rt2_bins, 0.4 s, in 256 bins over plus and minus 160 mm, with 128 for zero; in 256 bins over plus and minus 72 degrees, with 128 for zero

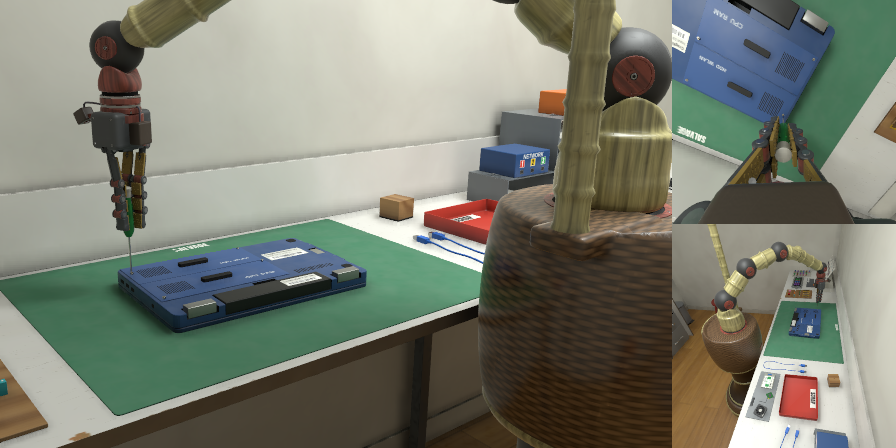R 602 514 133, 0 0 -100, -47 88 0, 13. Base. Camera -498 965 448, 74 -61 -27, -63 -78 2

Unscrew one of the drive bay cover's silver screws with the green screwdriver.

0 130 129 132 128 128 77 255 128 128 128
